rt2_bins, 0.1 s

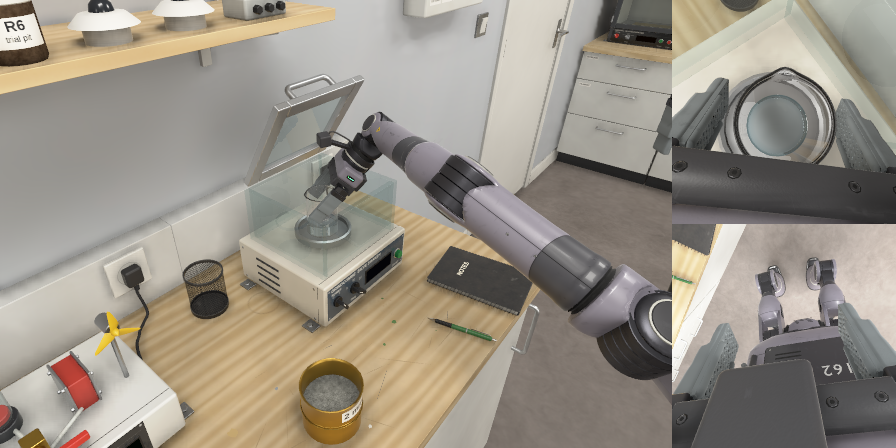R 340 28 395, 0 0 -100, 0 -100 0, 94. L 547 641 189, 1 64 -77, 100 0 1, 94. Camera -318 659 708, 83 -6 -55, -7 -100 -1

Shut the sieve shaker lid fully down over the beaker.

0 128 128 128 128 128 128 0 128 125 132 128 128 128 0
